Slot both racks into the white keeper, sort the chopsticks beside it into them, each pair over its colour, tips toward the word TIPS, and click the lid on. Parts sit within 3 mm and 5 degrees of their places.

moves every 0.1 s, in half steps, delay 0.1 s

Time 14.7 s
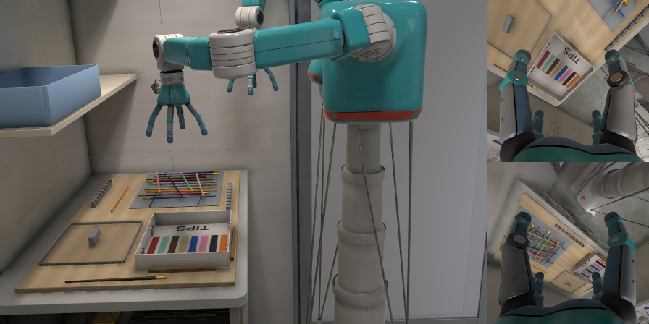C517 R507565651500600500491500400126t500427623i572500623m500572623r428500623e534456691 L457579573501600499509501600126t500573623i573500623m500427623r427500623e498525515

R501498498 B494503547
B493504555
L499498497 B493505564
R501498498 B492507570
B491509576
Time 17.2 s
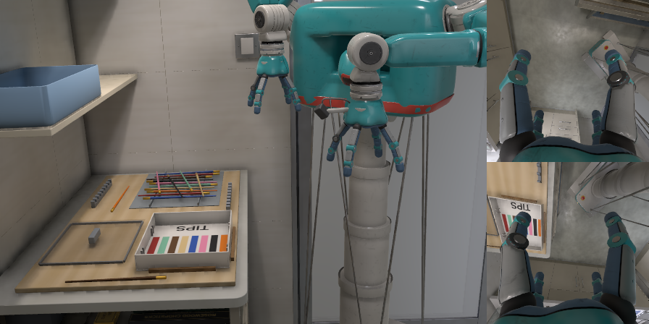C517 R520564574500600499581500441126t500427623i572500623m500572623r428500623e499456618 L561579491500600500419500559126t500573623i573500623m500427623r427500623e631525497

B539543539
R500498500 L502498501 B544544545
B543545543
B540547539
B534548528
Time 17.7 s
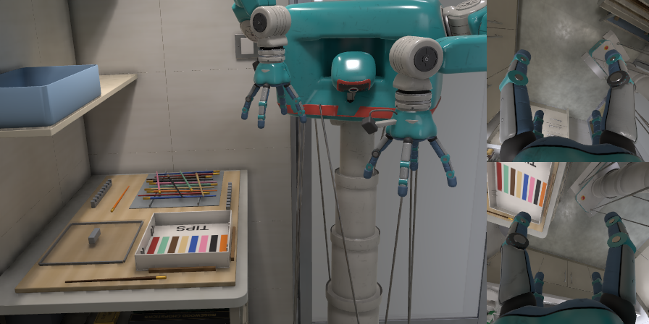C517 R518565534500600500593500463126t500427623i572500623m500572623r428500623e488456571 L579580464501600500407500537126t500573623i573500623m500427623r427500623e647525488

L500494504 B524549511
R501496507 B512551494
L500492509
hold
hold
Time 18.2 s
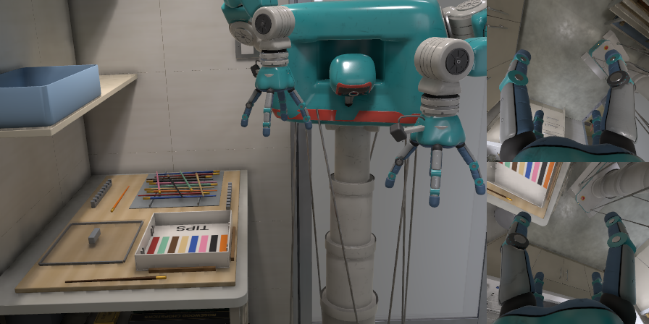C517 R517565527500600500593500464126t500427623i572500623m500572623r428500623e486456563 L578579458500600500407500536126t500573623i573500623m500427623r427500623e646525482

hold
L505500498
hold
hold
hold
